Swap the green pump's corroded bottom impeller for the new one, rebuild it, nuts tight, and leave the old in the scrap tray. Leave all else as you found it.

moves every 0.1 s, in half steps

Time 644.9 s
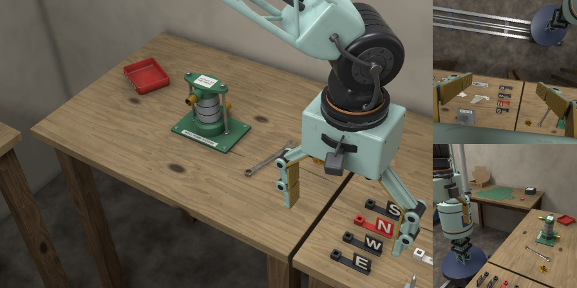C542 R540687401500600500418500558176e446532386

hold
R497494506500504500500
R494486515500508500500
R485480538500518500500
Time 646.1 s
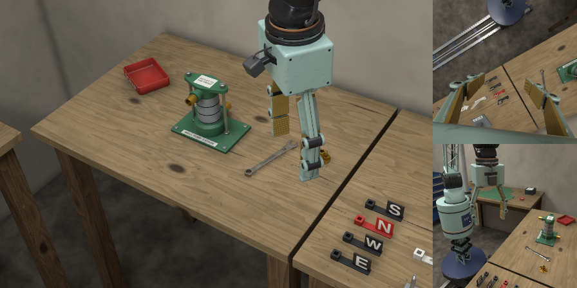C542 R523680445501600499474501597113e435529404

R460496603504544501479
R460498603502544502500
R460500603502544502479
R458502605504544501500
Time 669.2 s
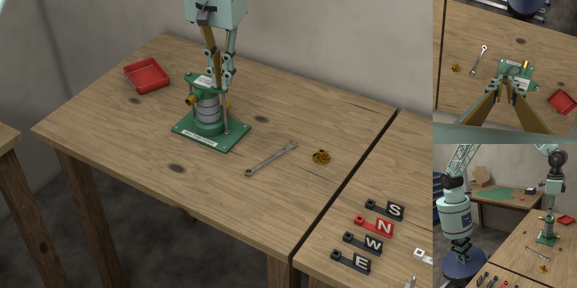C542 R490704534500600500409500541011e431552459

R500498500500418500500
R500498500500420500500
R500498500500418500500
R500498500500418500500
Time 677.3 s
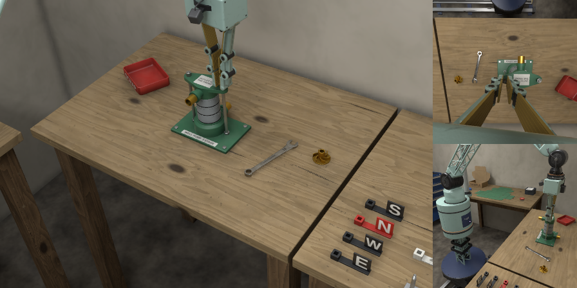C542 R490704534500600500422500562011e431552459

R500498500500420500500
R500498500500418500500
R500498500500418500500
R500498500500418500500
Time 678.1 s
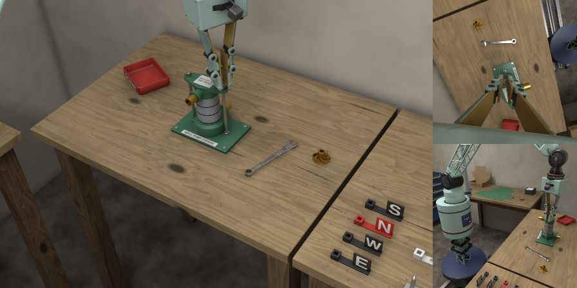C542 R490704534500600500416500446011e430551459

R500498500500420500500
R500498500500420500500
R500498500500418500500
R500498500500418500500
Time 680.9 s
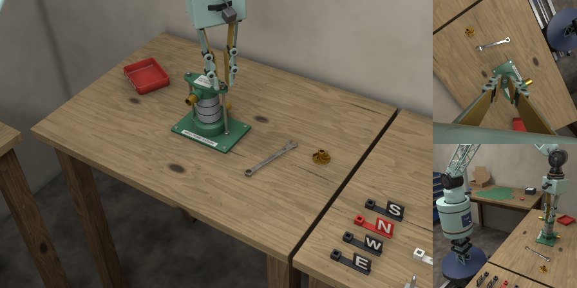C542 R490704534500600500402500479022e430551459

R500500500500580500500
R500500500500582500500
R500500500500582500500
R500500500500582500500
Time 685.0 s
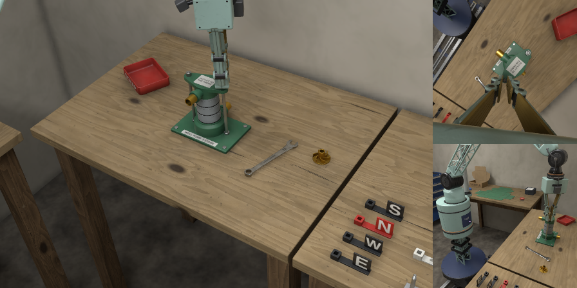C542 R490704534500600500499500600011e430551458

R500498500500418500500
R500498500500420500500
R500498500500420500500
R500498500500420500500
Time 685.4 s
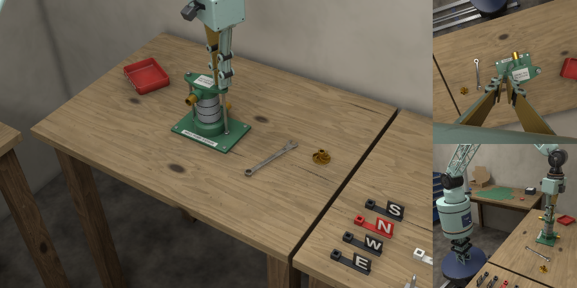C542 R490704534500600500442500581011e430551458

R500498500500420500500
R500498500500420500500
R500498500500420500500
R500498500500420500500
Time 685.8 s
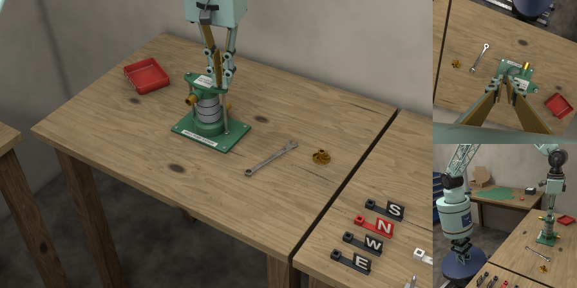C542 R490704534500600500406500534011e430551458

R500498500500418500500
R500498500500418500500
R500498500500420500500
R500498500500420500500
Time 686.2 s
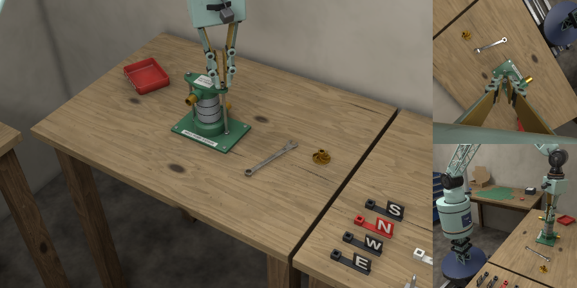C542 R490704534500600500404500473011e430551459

R500498500500420500500
R500498500500420500500
R500498500500420500500
R500498500500420500500
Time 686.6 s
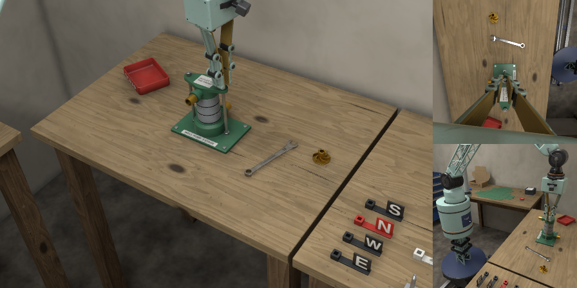C542 R490704534500600500436500423011e430551459

R500496500500420500500
R500496500500420500500
R500496500500418500500
R500496500500418500500
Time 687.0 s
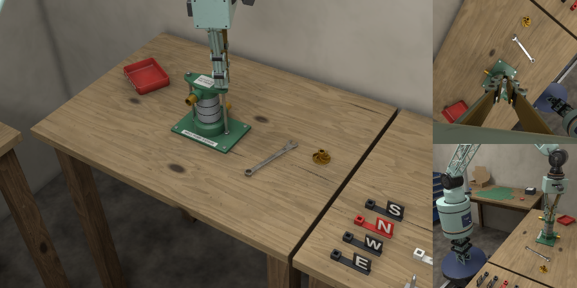C542 R490704534500600499493499400011e430551459

R500496500500420500500
R500496500500420500500
R500500500500420500500
R500500500500436500500
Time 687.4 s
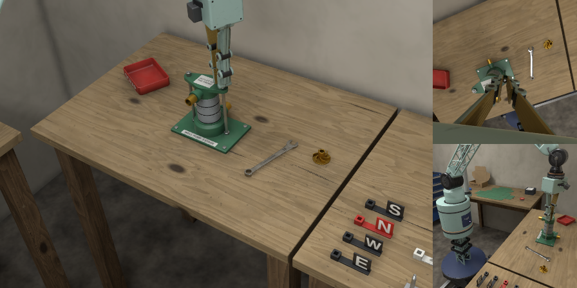C542 R490703534500600500550500413011e430551459

R500498500500466500500
R500496500
hold
hold
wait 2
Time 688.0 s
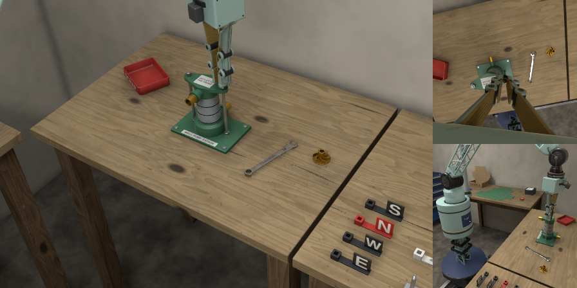C542 R490702534500600500557500418011e430551458

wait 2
R500490500500502500500
R502480500500506500500
R515478504500520500500
R530488510500538500500
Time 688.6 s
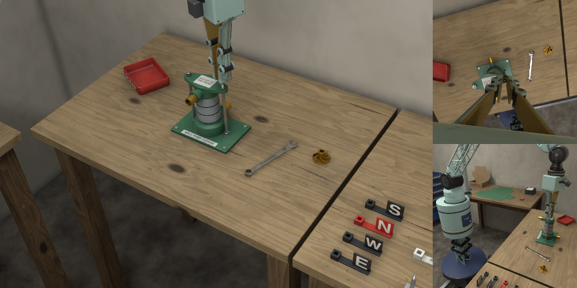C542 R491699535501600500551500414011e430550457

R542506514500554502500
R551522515500564500500
R553532519502568498500
R549536517502568498500
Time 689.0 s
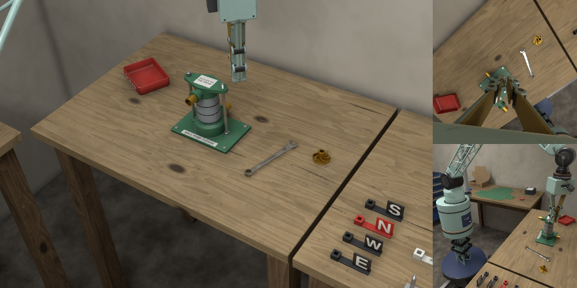C542 R502703538499600499508499400011e437557461

R549536515502568498500
R549540515502568498500
R545542516502568498500
R543544516501568496500
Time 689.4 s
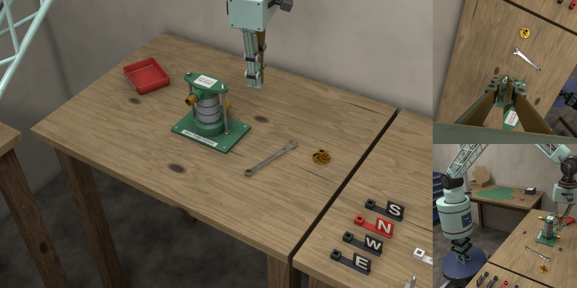C542 R512711541499600499457499410011e445567465

R542546514501568496500
R540548515502568498500
R538548513502568498500
R536550511502568498500
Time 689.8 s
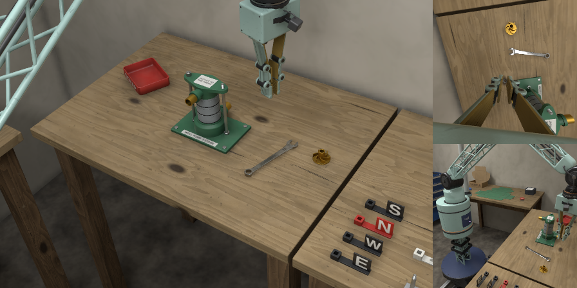C542 R521721544499600499418499443011e452577470

R532552512502568498500
R530556510502568498500
R523558507500568498500
R521558507502566498500
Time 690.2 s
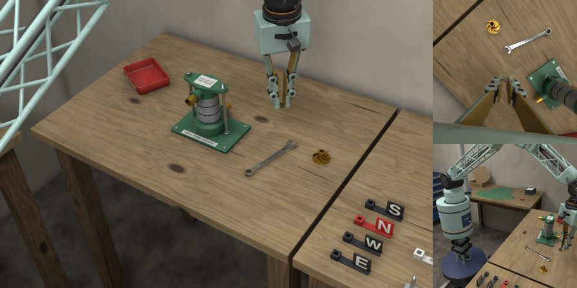C542 R527733546499600499400499491011e458588473

R513554504502560498500
R506548501502550498500
R502534502502530498500
R502522500
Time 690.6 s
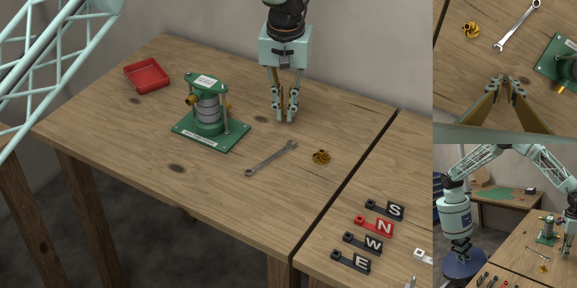C542 R529743547500600500404500527011e461594475

R500510498
R500504500500498500510
R500502500
hold
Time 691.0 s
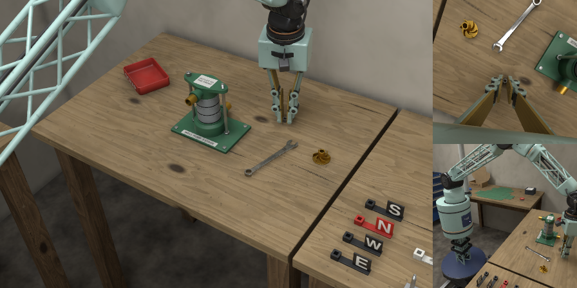C542 R529744547500600500404500527012e461595475

hold
hold
hold
R500488500
R500472500500504500500
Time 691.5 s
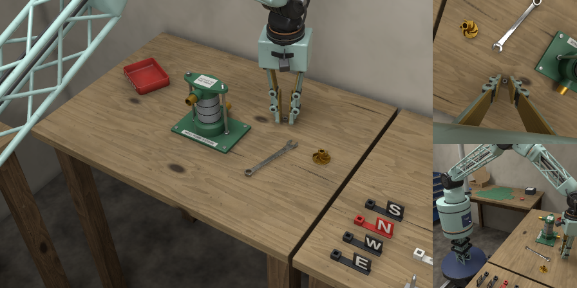C542 R529744547500600500404500526022e461594475

R496450501500524500500
R492434501500546500500
R482422500500562500500
R474422500498568500500
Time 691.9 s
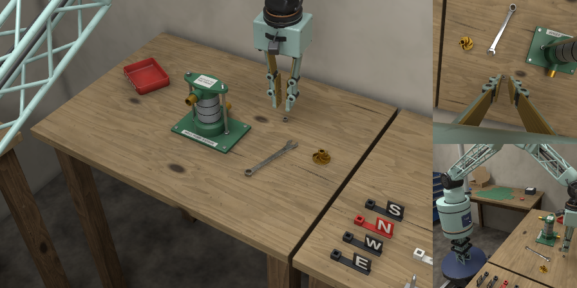C542 R527731547500600501416500554022e457586472

R464426501498570502500
R454430502498572502500
R444436502498572502500
R440440502498570502500
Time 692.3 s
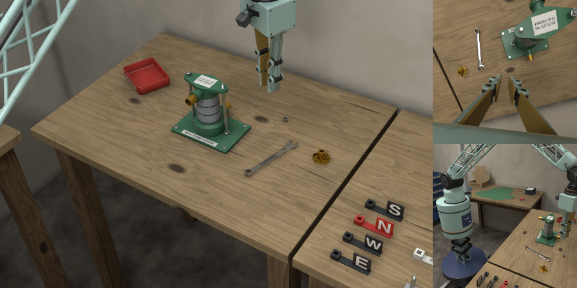C542 R518715547500600501456500590022e448574469

R436448503498570502500
R430452504500570502500
R426458502498572502500
R424462503498572502500
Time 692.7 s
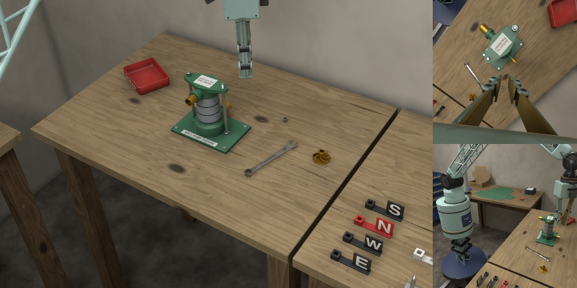C542 R503705548501600501508499600022e438562467

R422470505498570502500
R419474501498570502500
R419478501501570504500
R418486503501570504500
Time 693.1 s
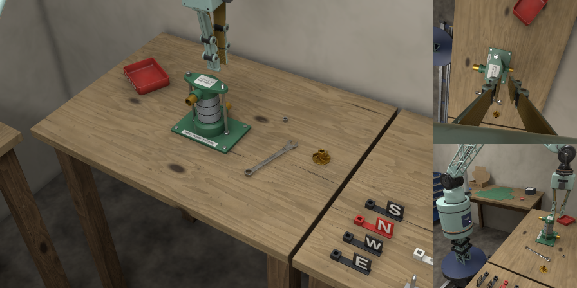C542 R486699548501600501557499582022e426554465

R420494503498570502500
R424506503498566502500
R448520501499550504500
R474530502501532504500
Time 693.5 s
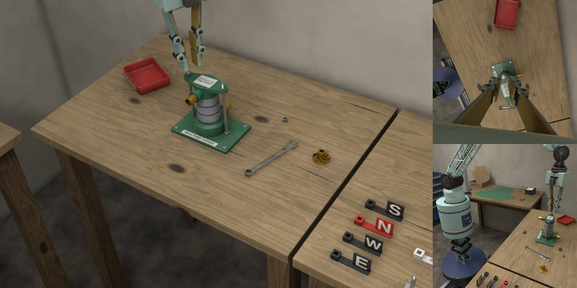C542 R470700549501600500588499547022e418550465

R492532501
R498522498500504502500
R500512500
R500504500500500500478
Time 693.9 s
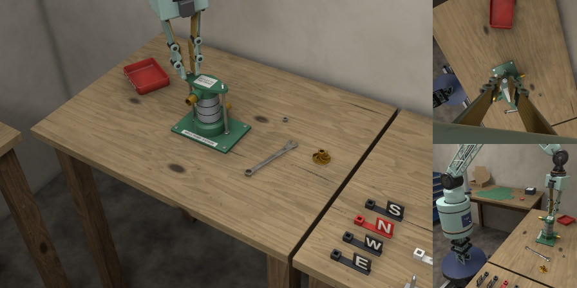C542 R469705549500600500591500541022e419552467

hold
hold
hold
hold
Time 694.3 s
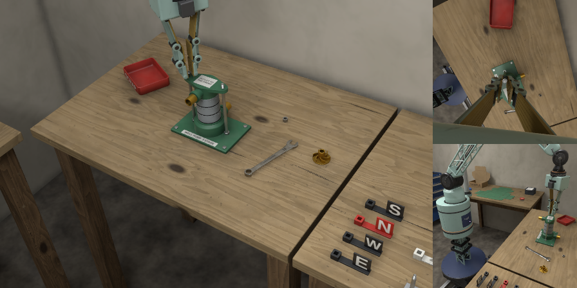C542 R469705549501600500591499541012e419552467

hold
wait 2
R500500500500466500500
R500500500500432500500
R500500500500420500500
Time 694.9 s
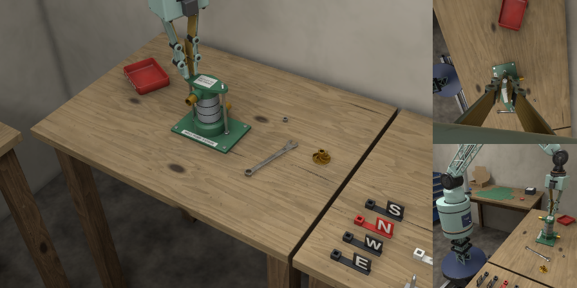C542 R469705549500600500578499562011e419552467

R500500500500422500500
R500500500500422500500
R500500500498420500500
R500500500498420500500
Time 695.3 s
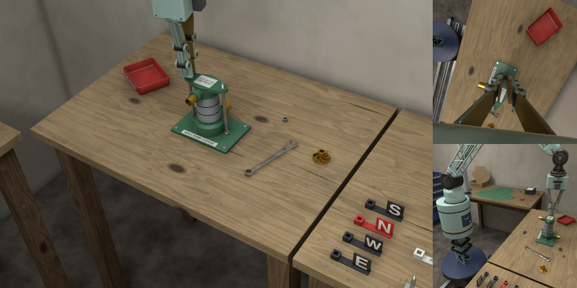C542 R469705549500600500530500596011e419552467

R500500500500420500500
R500500500500420500500
R500500500500420500500
R500500500500420500500
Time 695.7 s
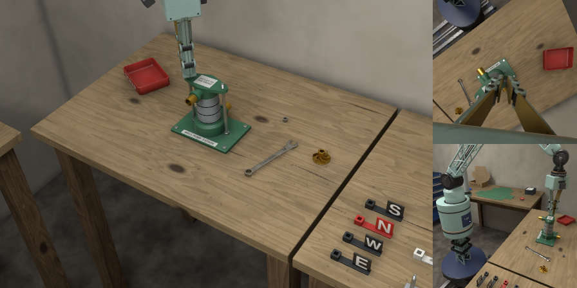C542 R469705549500600500470500595011e419552467

R500500500500420500500
R500500500500418500500
R500500500500418500500
R500500500500418500500
